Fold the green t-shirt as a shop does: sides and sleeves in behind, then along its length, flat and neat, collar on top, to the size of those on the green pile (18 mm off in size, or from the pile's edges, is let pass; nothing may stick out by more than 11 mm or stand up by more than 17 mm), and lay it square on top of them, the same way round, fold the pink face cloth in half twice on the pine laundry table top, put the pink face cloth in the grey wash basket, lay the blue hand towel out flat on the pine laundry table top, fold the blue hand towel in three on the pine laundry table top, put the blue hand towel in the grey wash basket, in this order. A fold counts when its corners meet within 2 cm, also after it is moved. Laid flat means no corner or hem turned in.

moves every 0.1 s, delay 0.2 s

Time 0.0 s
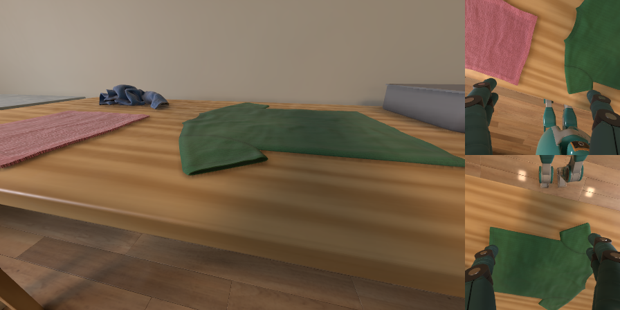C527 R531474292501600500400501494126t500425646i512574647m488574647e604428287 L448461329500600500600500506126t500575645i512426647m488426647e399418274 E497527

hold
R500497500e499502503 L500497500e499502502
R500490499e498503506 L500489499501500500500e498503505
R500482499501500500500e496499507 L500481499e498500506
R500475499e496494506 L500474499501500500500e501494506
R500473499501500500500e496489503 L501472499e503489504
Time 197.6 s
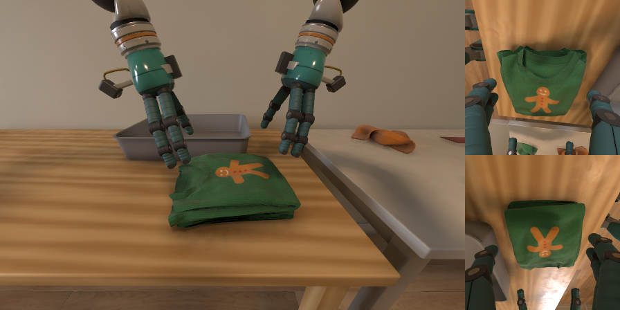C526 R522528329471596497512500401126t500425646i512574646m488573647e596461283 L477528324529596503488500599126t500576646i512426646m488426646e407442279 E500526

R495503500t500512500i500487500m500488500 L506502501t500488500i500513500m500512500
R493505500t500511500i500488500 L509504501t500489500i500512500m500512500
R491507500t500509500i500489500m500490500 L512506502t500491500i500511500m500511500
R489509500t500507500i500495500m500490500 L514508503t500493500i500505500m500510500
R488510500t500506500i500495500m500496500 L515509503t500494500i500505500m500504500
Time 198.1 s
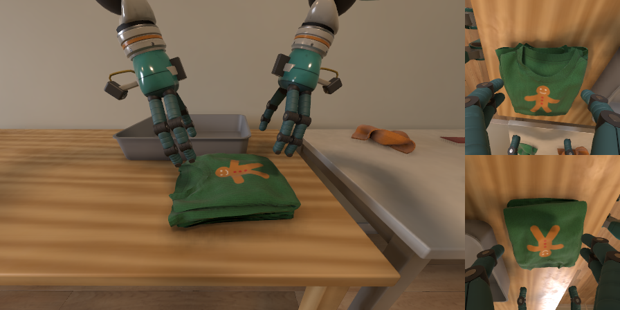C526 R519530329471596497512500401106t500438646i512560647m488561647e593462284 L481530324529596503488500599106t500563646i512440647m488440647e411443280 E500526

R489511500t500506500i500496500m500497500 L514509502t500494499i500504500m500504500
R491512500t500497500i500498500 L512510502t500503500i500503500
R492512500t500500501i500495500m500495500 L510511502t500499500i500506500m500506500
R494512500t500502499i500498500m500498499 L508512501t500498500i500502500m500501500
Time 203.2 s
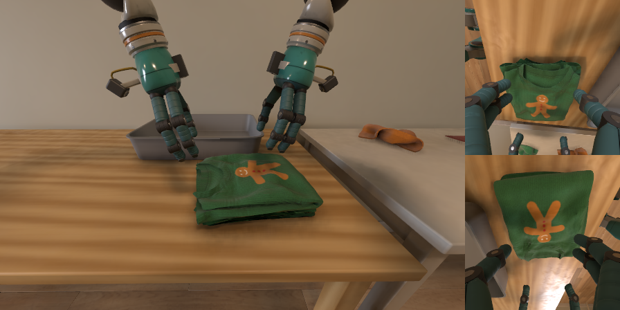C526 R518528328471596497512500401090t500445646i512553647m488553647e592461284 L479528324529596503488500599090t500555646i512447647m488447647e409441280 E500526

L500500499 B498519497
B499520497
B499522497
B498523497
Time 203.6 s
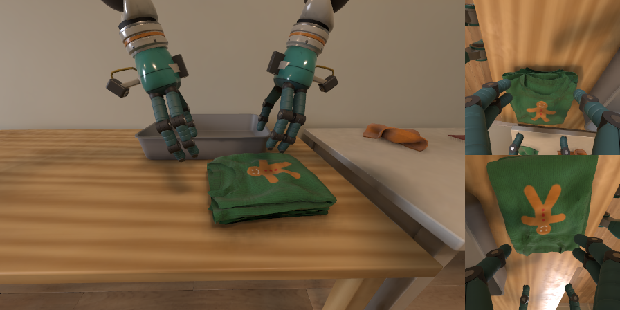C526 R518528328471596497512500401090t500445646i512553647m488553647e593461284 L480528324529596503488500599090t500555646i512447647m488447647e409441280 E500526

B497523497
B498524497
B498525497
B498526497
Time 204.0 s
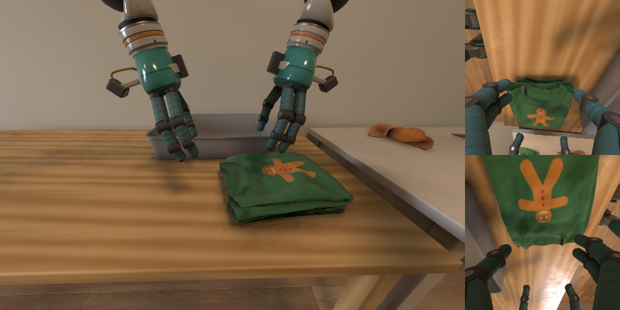C526 R518528328471596497512500401090t500445646i512553647m488553647e593461284 L480528324529596503488500599090t500555646i512447647m488447647e409441280 E500526

B498527496
B498527496
B497528496
B497530496
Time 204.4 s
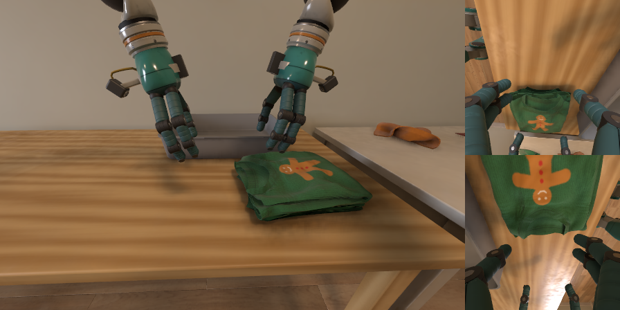C526 R518528328471596497512500401090t500445646i512553647m488553647e592461284 L480528324529596503488500599090t500555646i512447647m488447647e408441280 E500526

B497531496
B497531496
B497531496
B498532496
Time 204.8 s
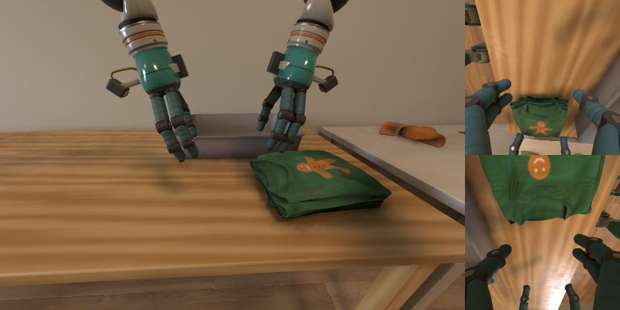C526 R518528328471596497512500401090t500445646i512553647m488553647e593461284 L480528324529596503488500599090t500555646i512447647m488447647e410441280 E500526

B498534496
B497534496
B497535495
B497535495
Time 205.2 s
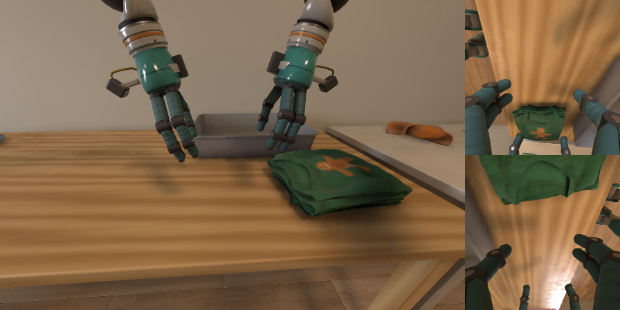C526 R518528328471596497512500401090t500445646i512553647m488553647e591461283 L480528324529596503488500599090t500555646i512447647m488447647e408441279 E500526

B497536495
B497536496
B497537495
B496537495
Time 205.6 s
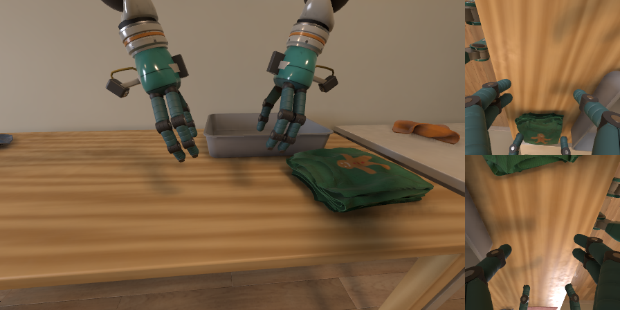C526 R518528328471596497512500401090t500445646i512553647m488553647e591461284 L480528324529596503488500599090t500555646i512447647m488447647e407441280 E500526

B496537495
B497538495
B497538495
B497539495
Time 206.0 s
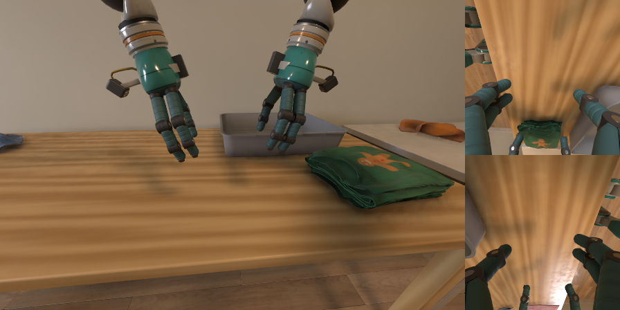C526 R518528328471596497512500401090t500445646i512553647m488553647e591461284 L480528324529596503488500599090t500555646i512447647m488447647e407441280 E500526

B497539495
B497540495
B496540495
B496540495
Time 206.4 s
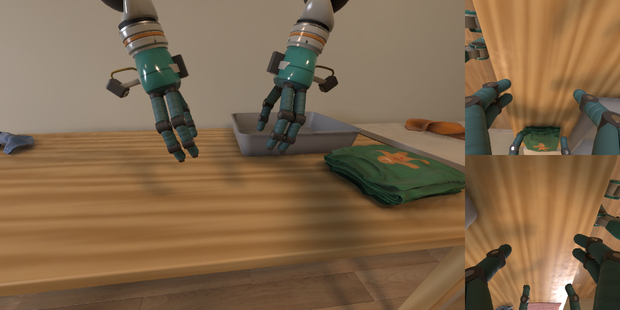C526 R518528328471596497512500401090t500445646i512553647m488553647e591461284 L479528324529596503488500599090t500555646i512447647m488447647e407441280 E500526

B496541494
B497540494
B497540495
B497541495
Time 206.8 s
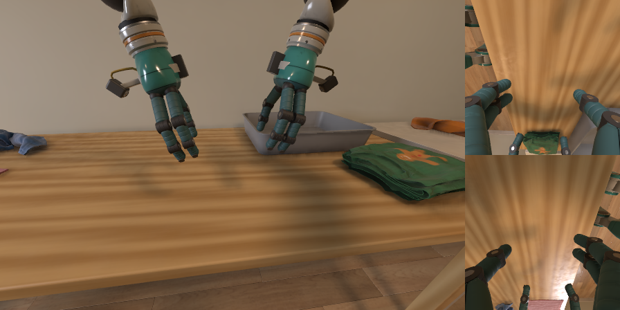C526 R518528328471596497512500401090t500445646i512553647m488553647e591461284 L480528324529596503488500599090t500555646i512447647m488447647e407441280 E500526

B496541495
B496541495
B496541495
B497541494
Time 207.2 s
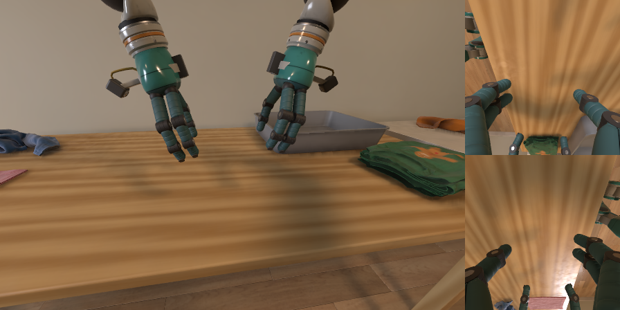C526 R518528328471596497512500401090t500445646i512553647m488553647e591461283 L480528324529596503488500599090t500555646i512447647m488447647e407441279 E500526

B497541494
B497541495
B496541495
B496541495
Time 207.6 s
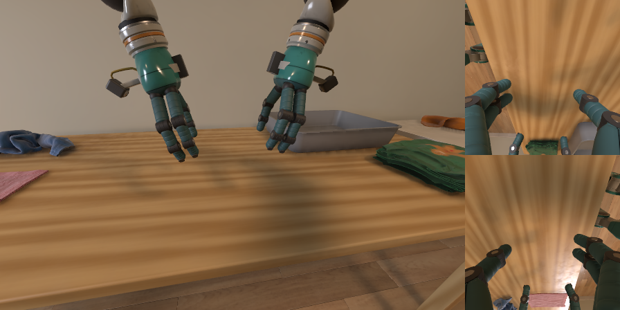C526 R518528328471596497512500401090t500445646i512553647m488553647e591461284 L480528324529596503488500599090t500555646i512447647m488447647e407441279 E500526

B497540495
B497540494
B497540494
B496540495
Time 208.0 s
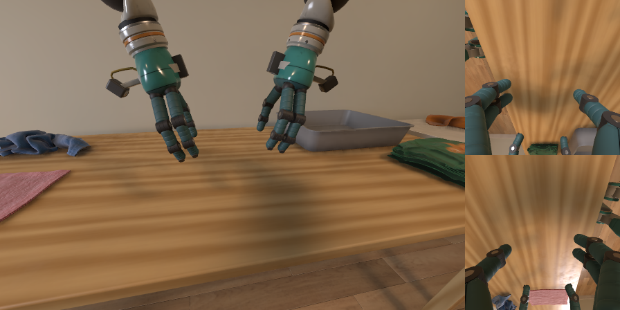C526 R518528328471596497512500401090t500445646i512553647m488553647e593461284 L480528324529596503488500599090t500555646i512447647m488447647e409441280 E500526

B496539495
B497539495
B497539495
B497539495
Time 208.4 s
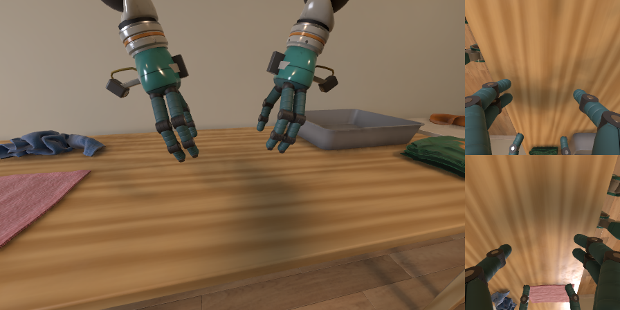C526 R518528328471596497512500401090t500445646i512553647m488553647e591461284 L480528324529596503488500599090t500555646i512447647m488447647e407441280 E500526

B497539495
B497538495
B497536495
B497536495
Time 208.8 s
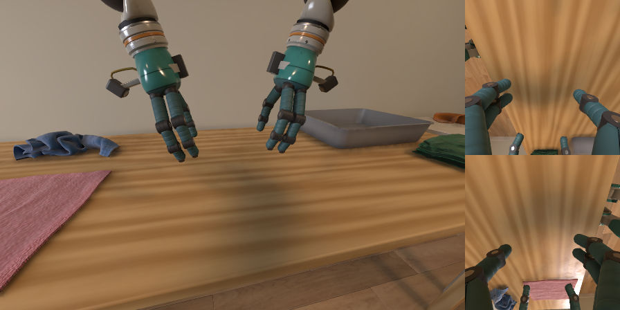C526 R518528328471596497512500401090t500445646i512553647m488553647e594461284 L480528324529596503488500599090t500555646i512447647m488447647e410441280 E500526

B496536495
B496536495
B497535496
B498534496
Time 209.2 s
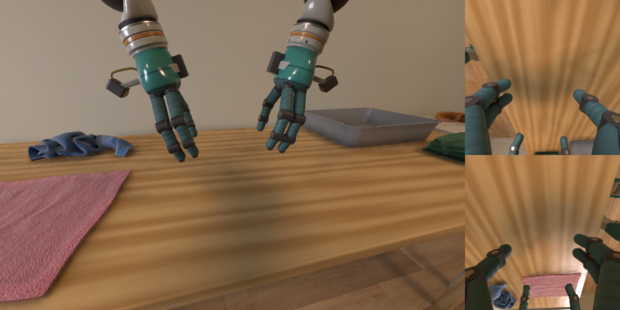C526 R518528328471596497512500401090t500445646i512553647m488553647e591461283 L480528324529596503488500599090t500555646i512447647m488447647e408441279 E500526

B497533496
B497533495
B497532496
B497532496
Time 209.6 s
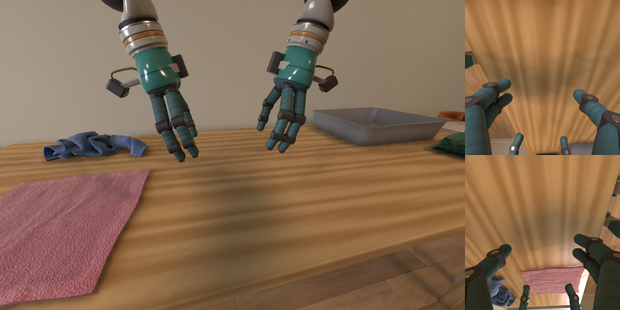C526 R518528328471596497512500401090t500445646i512553647m488553647e593461284 L480528324529596503488500599090t500555646i512447647m488447647e409441280 E500526

B497531496
B498530496
B498529496
B498528496
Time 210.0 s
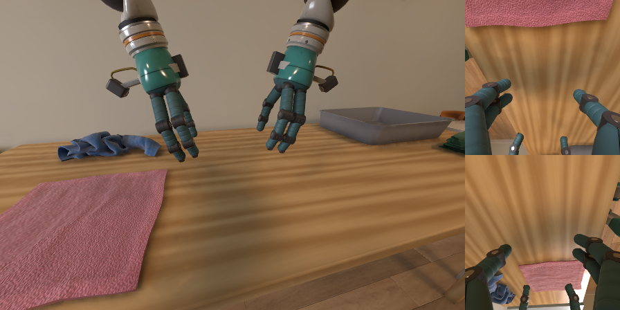C526 R518528328471596497512500401090t500445646i512553647m488553647e593461284 L480528324529596503488500599090t500555646i512447647m488447647e409441280 E500526

B497528496
B497527497
B498526497
B498525497
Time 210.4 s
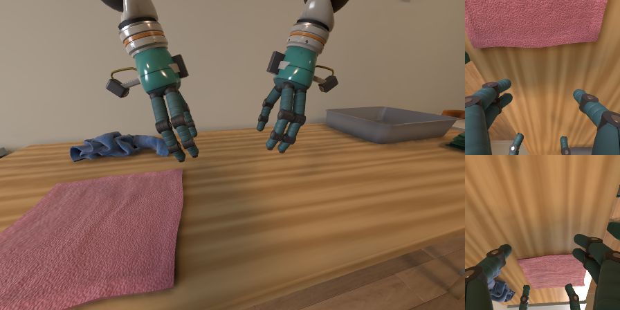C526 R518528328471596497512500401090t500445646i512553647m488553647e592461284 L480528324529596503488500599090t500555646i512447647m488447647e408441279 E500526

B498524497
B498523497
B498522497
B498521497
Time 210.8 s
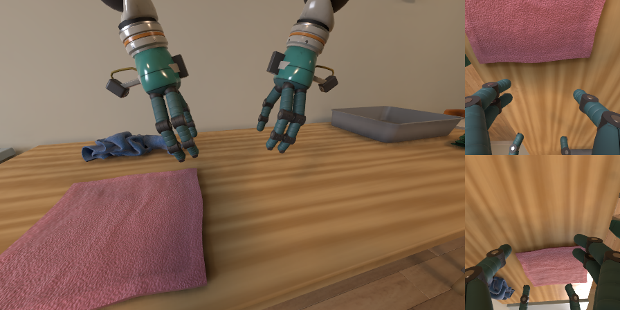C526 R518528328471596497512500401090t500445646i512553647m488553647e592461284 L480528324529596503488500599090t500555646i512447647m488447647e408441280 E500526

B498520497
B499519497
B499518498
B498517498
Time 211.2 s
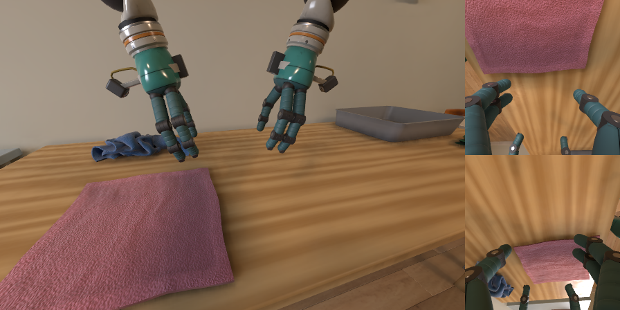C526 R518528328471596497512500401090t500445646i512553647m488553647e592461284 L480528324529596503488500599090t500555646i512447647m488447647e409441280 E500526

B498516498
B499515498
B499514498
B499513498
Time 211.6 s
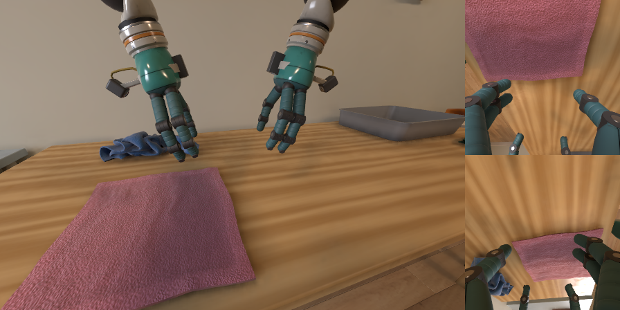C526 R518528328471596497512500401090t500445646i512553647m488553647e593461284 L480528324529596503488500599090t500555646i512447647m488447647e409441280 E500526

B499512498
B499510499
B499509499
B499508499
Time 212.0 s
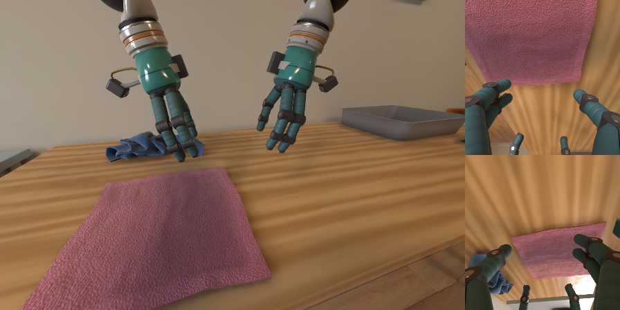C526 R518528328471596497512500401090t500445646i512553647m488553647e593461284 L480528324529596503488500599090t500555646i512447647m488447647e409441280 E500526

B499507499
B500506499
B500505499
B500504500
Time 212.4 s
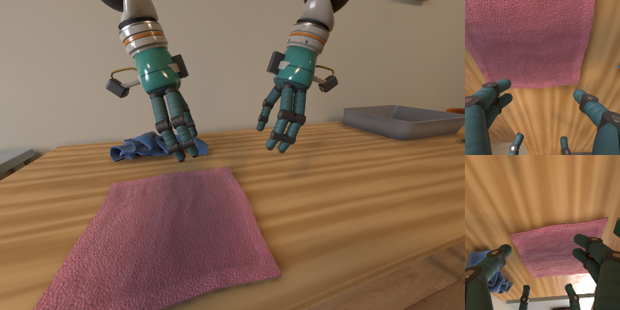C526 R518528328471596497512500401090t500445646i512553647m488553647e593461284 L480528324529596503488500599090t500555646i512447647m488447647e409441280 E500526

hold
B500501500
hold
hold
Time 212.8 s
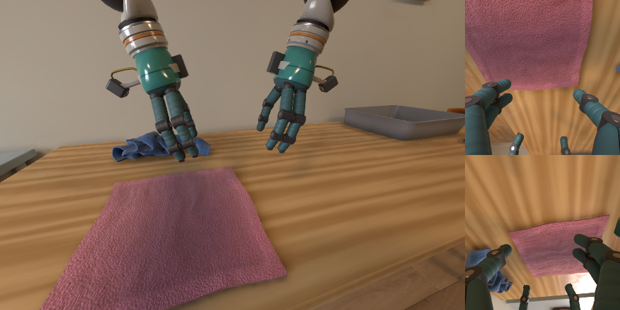C526 R518528328471596497512500401090t500445646i512553647m488553647e593461284 L480528324529596503488500599090t500555646i512447647m488447647e410441280 E500526

hold
E507506
E526523
E547543
E557553
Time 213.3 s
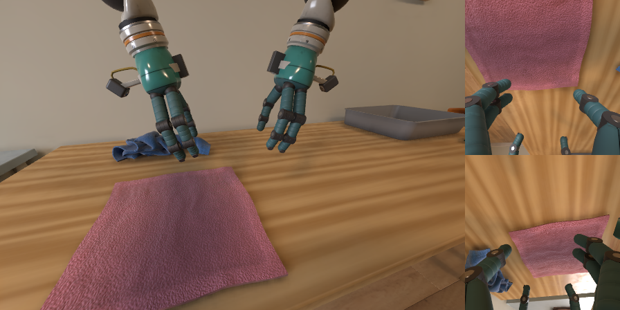C528 R522527328471596498508500400090t500445646i512553647m488553647e595460281 L483527325529596502491500600090t500555646i512447647m488447647e411441283 E502528

E546543
hold
hold
hold
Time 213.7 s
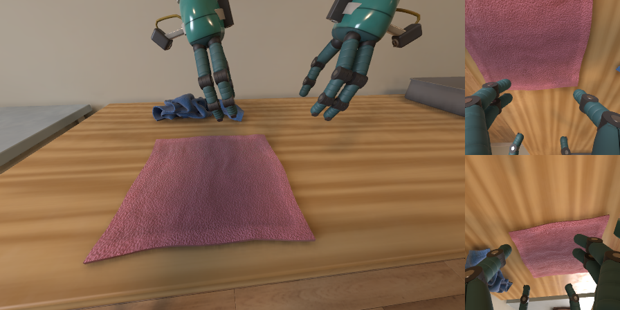C538 R542523323471596504488500401090t500445646i512553647m488553647e604456262 L503523327529596496512500599090t500555646i512447647m488447647e424436301 E514538

hold
hold
hold
R496501498500502500500t500502500i500498500m500499500 L498501501500502500500t500499500i500502500m500501500
R491502495499504499500t500510500i500490500m500491500 L496502502501504501500t500490500i500510500m500510500
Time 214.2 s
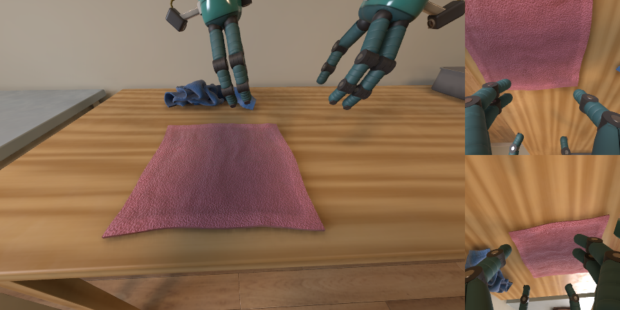C539 R543523322471596504487500401090t500445646i512553647m488553647e605456260 L504523327529596496513500599090t500555646i512447647m488447647e425436302 E514539

R486503493499506499500t500512500i500488500m500489500 L493503503501507501500t500488500i500512500m500512500
R482504491498509499500i500488500m500489500 L491504504501509501500i500512500m500512500
R478506489498511499500t500506500i500488500m500488500 L488506505502511502500t500494500i500512500m500512500
R474507487498513498500t500504500i500488500m500488500 L487506506503513502500t500496500i500512500m500512500
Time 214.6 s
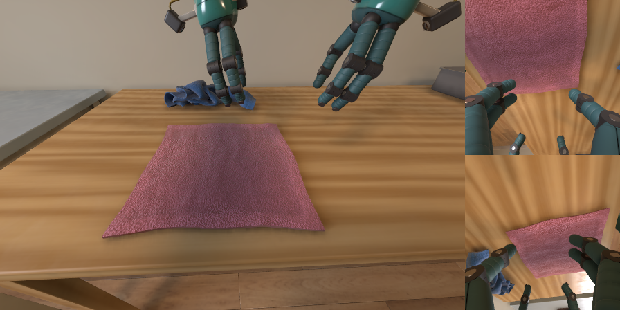C539 R536525319473596505475499403068t500456646i512541647m488542647e603455262 L501524329527596495525499597068t500544646i512458647m488459647e424438302 E514539

R471507485497515498500t500504500i500488500m500488500 L485507507502514502500t500496500i500512500m500512500
R468507484497515498500t500508500i500490500m500489500e482493511 L484507508502515502500t500492500i500510500m500506500
R468508484497515498500t500511500i500495500m500494500 L484508507503516502500t500489500i500505500m500505500
R468508483497516498500t500512500i500496500m500495500 L484507507503516502500t500488500i500504500m500504500
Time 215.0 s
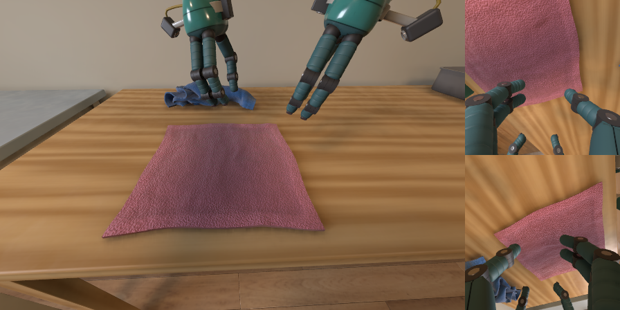C539 R525527313477597507457497410052t500461646i512530647m488531647e597454265 L495527332523597493543497590052t500539646i512470647m488470647e422441302 E514539

R468508483497516498500t500502499i500497499m500497499 L484508507503515503500t500498499i500503499m500504499
R468507484497516498500t500505499i500494499m500494499 L484508508503516503500t500495499i500507499m500507499
R468508484497516497500i500499500m500498500 L483508508503516503500i500501500m500501500
R468508484497516497500t500508499i500497500m500497500 L483508508503515502500t500492499i500503500m500503500
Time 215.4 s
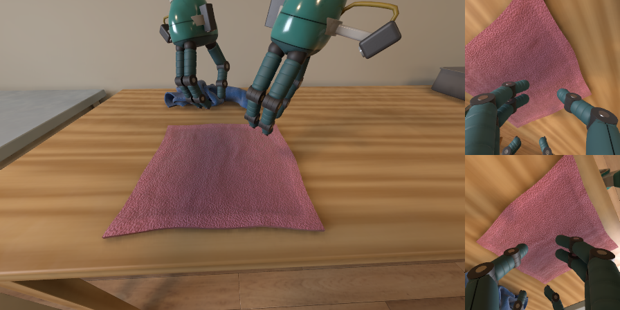C539 R509531305484598508435495425037t500470645i512524646m488524646e587453271 L487531335516598493566495575037t500530645i512476646m488475646e419444303 E514539

R468507484497516498500t500502500i500502500m500502500e468498511 L484507507502515502500t500498500i500498500m500498500
R468508484497516498500i500502500m500502500e467498510 L484507507502516502500i500498500
R468508484497516498500 L484508507503516503500m500498500
R469508484497516498500 L484508507503516503500
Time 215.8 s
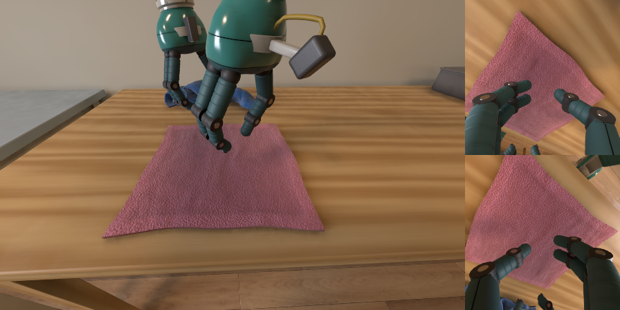C539 R497534298489599507420495440033t500474645i512525646m488525646e572452276 L480534338512599493580495560034t500526645i512475646m488475646e417446303 E514539

R469507485498516498500 L485507507503516502500
R468507485497516498500 L484507507503515502500
R467508484497516498500 L483508507503515503500e497501499
R469508484497515498500 L484508507503515503500e498501499
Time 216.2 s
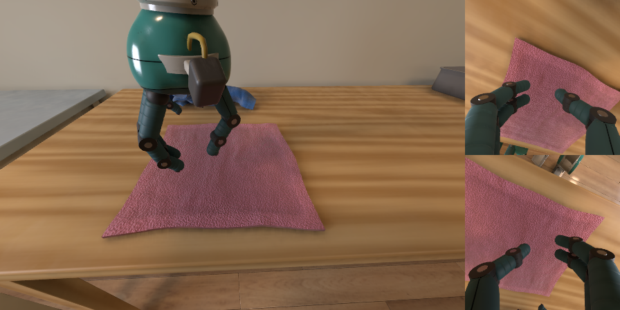C539 R483537291494600505408496462035t500473645i512526646m488525646e557454278 L473537341507600495592496538035t500527645i512474646m488474646e415448302 E514539

R471507485498515498500 L486507507503515502500e496502499
R472507486498514498500 L486507506502514502500
R476506488498511499500 L488506505502512502500
R480504490498509499500 L490504505502510501500
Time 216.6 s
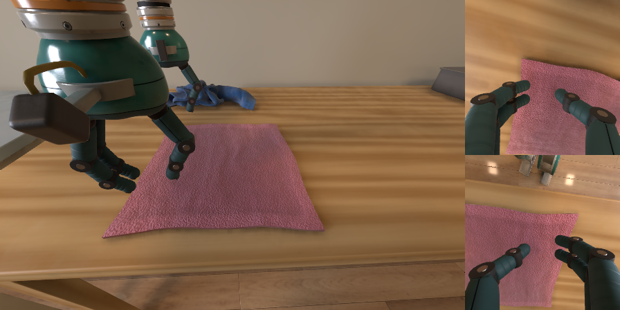C539 R470541284499600502401499483035t500473645i512526646m488525646e542457278 L466541344502600498599498517035t500527645i512474646m488474646e414449302 E514539

R486503493499507499500 L493504503501507501500
R490503495499505500500 L495503502501505501500
R495501498500503500500
R498501499500501500500 L499500500
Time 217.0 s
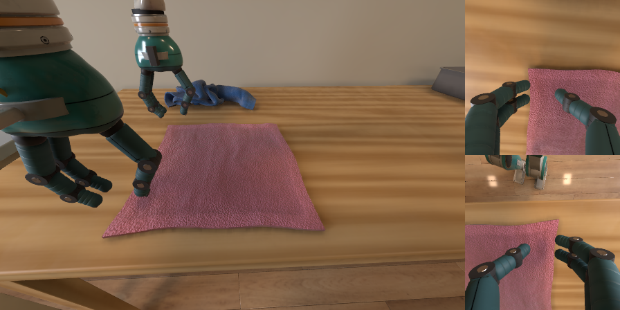C539 R463542281500600500400500495035t500473645i512526646m488525646e534459276 L462543346500600500600500504035t500527645i512474646m488474646e412450302 E514539

hold
hold
R500504499 L500504500
R500508499e498502499 L499508500
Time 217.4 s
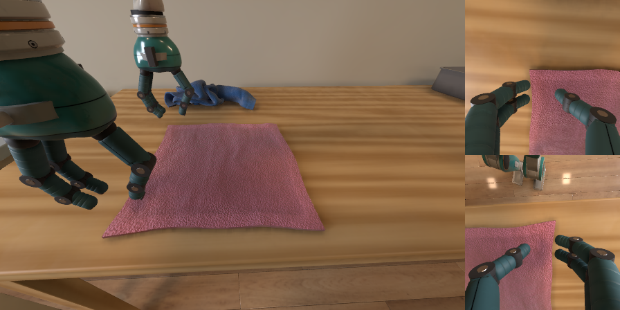C539 R463543281500600500400500496035t500473645i512526646m488525646e534459276 L462542346500600500600500504035t500527645i512474646m488474646e412450302 E514539

R499512499e496504499 L499512500
R498514499 L499514500
R498515498 L498516500
R499514498 L498514501
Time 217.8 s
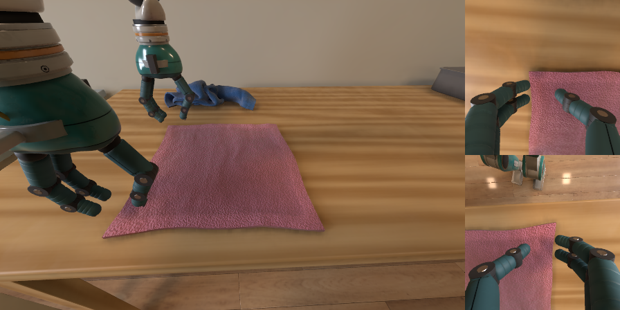C539 R463548280500600500400500496035t500473645i512526646m488525646e532462276 L462548346500600500600500504035t500527645i512474646m488474646e413453302 E514539

R499513498 L498512500
R499510498 L499510499
L500505500
R500501500
